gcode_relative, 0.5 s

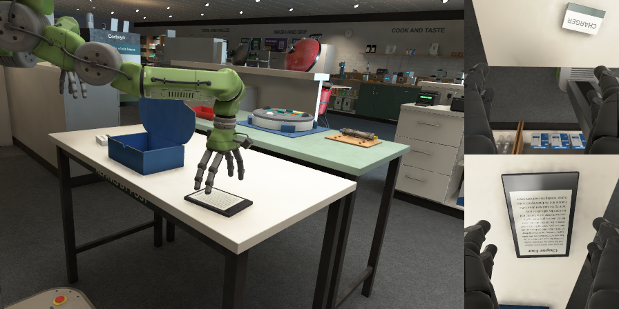R 410 -438 66, -1 1 -100, -99 -14 1, 126, tips 18 -72 147, 18 72 147, -18 72 147, -18 -72 147. L 344 402 205, 0 0 -100, 0 -100 0, 126, tips 18 74 147, 18 -74 147, -18 -74 147, -18 74 147. Base. Camera -182 -1032 389, 70 66 -28, 70 -71 7

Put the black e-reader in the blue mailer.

T1 G91 G1 X-1.0 Y0.1 Z-15.4 A-0.2 B0.0 C0.3 S126.1
T2 G91 G1 X-0.4 Y-0.1 Z0.2
